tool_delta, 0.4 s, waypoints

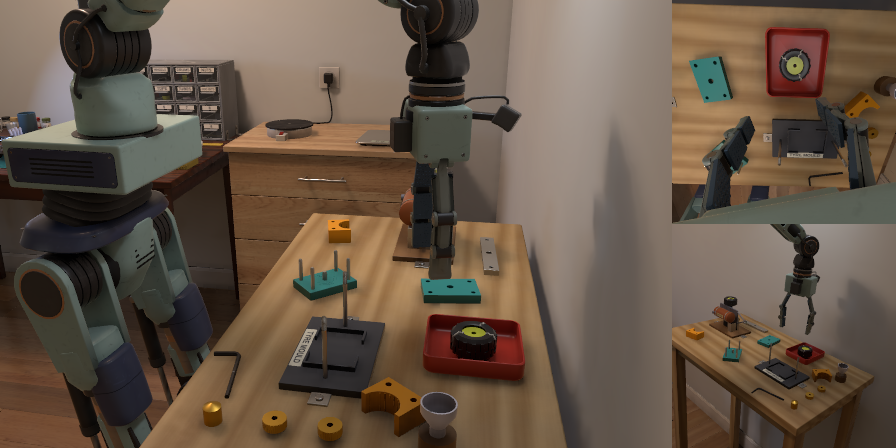R 114 296 717, 0 100 0, 9 0 -100, 90. Base. Camera 430, -1 34 94, 100 1 0

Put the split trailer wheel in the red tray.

done
